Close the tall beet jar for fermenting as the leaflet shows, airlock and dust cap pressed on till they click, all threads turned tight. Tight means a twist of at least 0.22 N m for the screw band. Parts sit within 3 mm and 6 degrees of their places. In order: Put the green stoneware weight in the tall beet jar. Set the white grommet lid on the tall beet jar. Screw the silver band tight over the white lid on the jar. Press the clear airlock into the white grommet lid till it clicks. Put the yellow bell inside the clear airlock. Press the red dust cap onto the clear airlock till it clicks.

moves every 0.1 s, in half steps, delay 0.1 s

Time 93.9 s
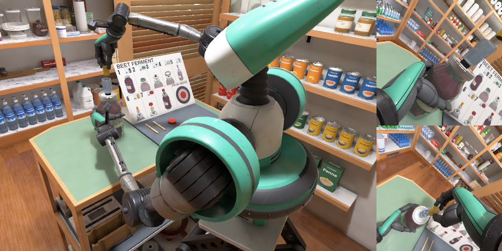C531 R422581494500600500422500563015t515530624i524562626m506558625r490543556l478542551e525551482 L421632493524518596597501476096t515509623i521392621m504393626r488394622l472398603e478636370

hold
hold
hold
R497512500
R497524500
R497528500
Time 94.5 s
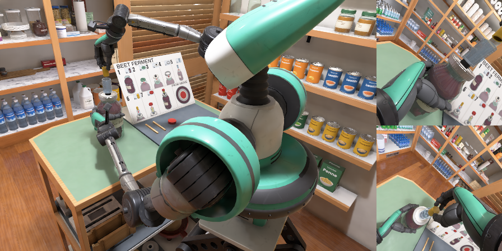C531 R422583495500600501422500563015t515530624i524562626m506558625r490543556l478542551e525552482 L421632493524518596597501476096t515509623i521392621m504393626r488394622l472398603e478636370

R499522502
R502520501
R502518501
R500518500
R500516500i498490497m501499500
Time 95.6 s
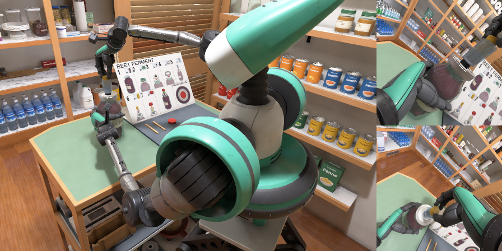C531 R421591495500600501423500563016t515530624i524562626m507559625r490543556l478542551e526554484 L421632493524518596597501476096t515509623i521392621m504393626r488394622l472398603e478636370

R500496500t500499500i500501500m500501500
R502492501t500499500i500502500m500502500
R502472501t500498500i500502500m501503500
R506452502t500497500i500503500m500503500
R527446513t500492500i499509499m500511500r500498503l501498502
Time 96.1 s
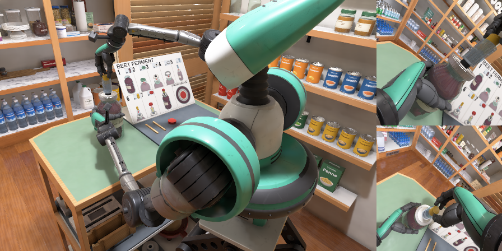C531 R421586495500600500423500563021t515527625i525564626m507561625r490543556l478542551e525552483 L421632493524518596597501476096t515509623i521392621m504393626r488394622l472398603e478636370

R555456527t500488500i499513499m500515500r500497504l500499503
R577478541498502499500t500486500i499515499m500517500r500498507l501498506 Lt499477503m500516502r500509502l501500500
R588502547498504499500t500491500
R588524547i500505500r500500504l500500503
R586540543500502500500r500500502l500500502
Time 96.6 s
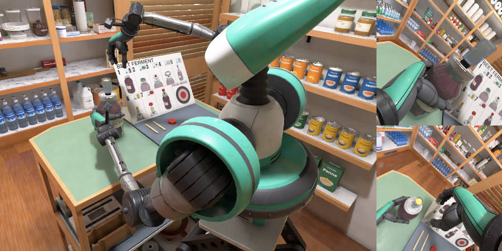C531 R439580503500600501424499565053t515512625i523581625m507580625r490541563l479540557e544551494 L421632493524518596597501476096t515509623i521392621m504393626r487394622l473397603e478636370

R580552541498502499500r500500502l500500502e584522539 Ll499501501
R576560538498504499500r500500502
R570566536
R569572535498502499500
R564574534498502499500
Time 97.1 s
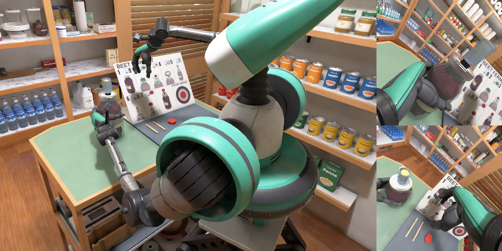C531 R459596513499600500425499566054t515512625i524581625m507581625r490540566l479540559e565559503 L421632493524517596597501476096t515509623i521392621m504393626r487394622l472398603e478636370

R563576533501504498500
R561578532
R560580531498502499500
R557582528498504499500
R553584526
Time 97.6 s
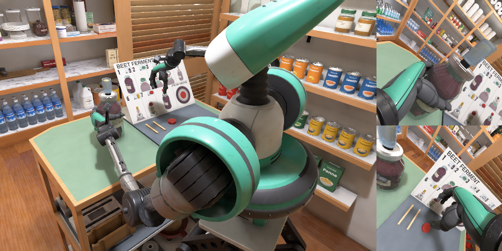C531 R475616522500600500427500568054t515512625i524581625m507581625r490540566l479540559e581570504 L421632493524517596597501476096t515509623i521392621m504393626r487394622l472398603e478636370

R549586525500502500500
R546588522
R537584518500502500500e525516497
R525576514
R514560508
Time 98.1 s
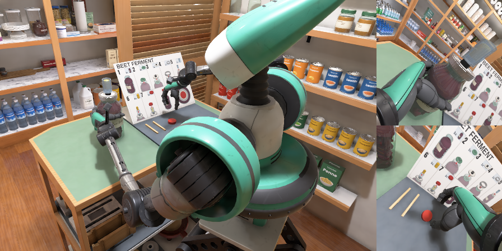C531 R487639527500600500428500570054t515512625i524581625m507581625r490540566l479540559e589576503 L421632493524517596597501476096t515509623i521392621m504393626r487394622l472398603e478636370

R509546504
R504524501
R502508501
hold
R500500500
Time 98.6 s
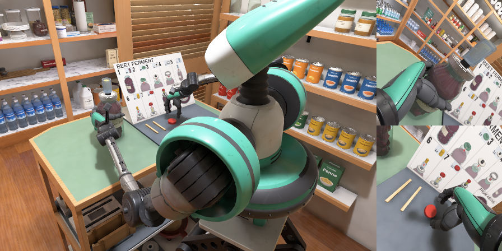C531 R489647528500600500428500570054t515512625i524581625m507581625r490540566l479540559e589577503 L421632493524517596597501476096t515509623i521392621m504393626r487394622l472398603e478636370

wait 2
Ll501501501
R499502502
R495518504
R492534507 Lr500509502l500499500
R494540505
R498536503
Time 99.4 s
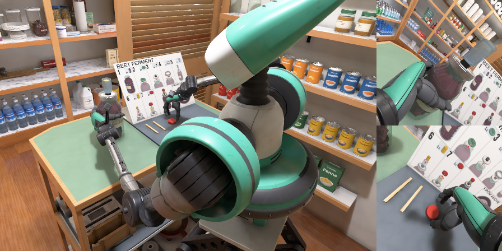C531 R487653529500600500428500570054t515512625i524581625m507581625r490540566l479540559e586578504 L421632493524518596597501476096t515509623i521392621m504393626r487394622l472398603e478636370

R500528500
R501518498 Ll500498499
R500508500
R502504501
Rm500501500 Ll500501501
Rt501501499
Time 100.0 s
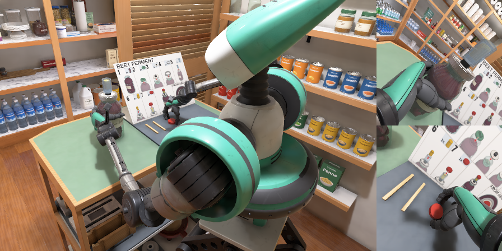C531 R487657529500600500428500570054t515512624i524581625m507581625r490540566l479540559e585579504 L421632493524517596597501476096t515509623i521392621m504393626r487394622l472397603e478636371

Rt501502500i500497500m500497500
R502502501t500505500i500495500m500495500
R502500501t500505500
Ri500495500m500495500
Rt500505500i500495500m500495500
Rt500504500i500495500m500495500
Rt500504500i500495500m500495500
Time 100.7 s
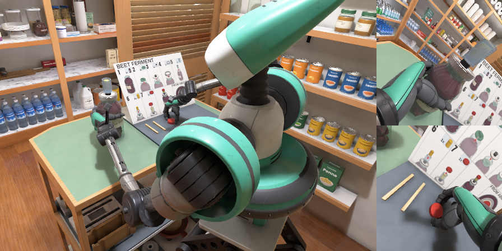C531 R487657529500600500428500570041t515518624i524575626m506573625r490540566l479540559e585579504 L421632493524517596597501476096t515509623i521392621m504393626r487394622l472397603e478636370

Rt500501500i500494500m500498500
Rt500499500i500494500m500501500
Ri500494500m500501500
R501500498t500504499i500497499m500498499
Rt501512498i499495498m500494498r500500499l500500499
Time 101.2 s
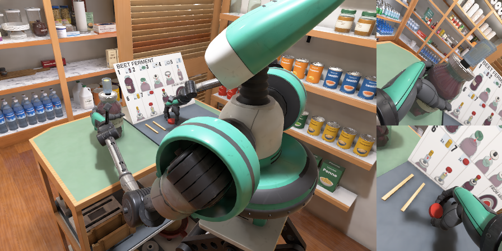C531 R487657529500600500428500570040t515517625i524572626m507573625r490540566l479540559e585579504 L421632493524517596597501476096t515509623i521392621m504393626r487394622l472397603e478636370

R500496500t501518497i499493498m499491498r500500497l500500497
R500476500t501519496i499491498l501500497
R500452500r500500497
R498426499m500492497r500500497l501501498
R496410499l500500498
